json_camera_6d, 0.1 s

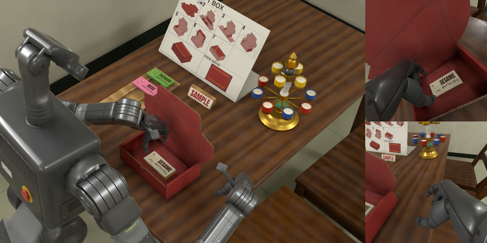R 134 207 1751, -48 26 84, 70 -45 55, 38, tips 16 10 124, 15 84 125, 7 44 74, -10 41 66, -22 39 60. L -91 75 1826, -8 72 69, -72 44 -53, 39, tips 15 -10 124, 15 -83 125, 6 -44 74, -10 -40 65, -22 -40 58. Base. Camera 1468, 5 -69 -72
{"right": {"position": [0.134, 0.207, 1.751], "rotation": [-0.524, -0.851, -0.035, 0.703, -0.455, 0.546], "gripper": 0.038, "thumb": [0.016, 0.010, 0.124], "index": [0.015, 0.084, 0.125], "middle": [0.007, 0.044, 0.074], "ring": [-0.010, 0.041, 0.066], "little": [-0.022, 0.039, 0.060]}, "left": {"position": [-0.091, 0.075, 1.826], "rotation": [0.687, 0.544, -0.482, -0.723, 0.438, -0.535], "gripper": 0.039, "thumb": [0.015, -0.010, 0.124], "index": [0.015, -0.083, 0.125], "middle": [0.006, -0.044, 0.074], "ring": [-0.010, -0.040, 0.065], "little": [-0.022, -0.040, 0.058]}, "base": [0.000, 0.000, 0.000]}

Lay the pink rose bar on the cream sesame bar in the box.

{"right": {"position": [0.134, 0.206, 1.751], "rotation": [-0.525, -0.851, -0.033, 0.703, -0.455, 0.546], "gripper": 0.039, "thumb": [0.016, 0.010, 0.124], "index": [0.015, 0.084, 0.125], "middle": [0.007, 0.044, 0.075], "ring": [-0.010, 0.041, 0.066], "little": [-0.022, 0.039, 0.060]}, "left": {"position": [-0.137, 0.031, 1.844], "rotation": [0.686, 0.545, -0.482, -0.711, 0.362, -0.603], "gripper": 0.038, "thumb": [0.015, -0.010, 0.124], "index": [0.015, -0.084, 0.125], "middle": [0.006, -0.044, 0.074], "ring": [-0.010, -0.040, 0.065], "little": [-0.021, -0.039, 0.059]}, "base": [0.000, 0.000, 0.000]}
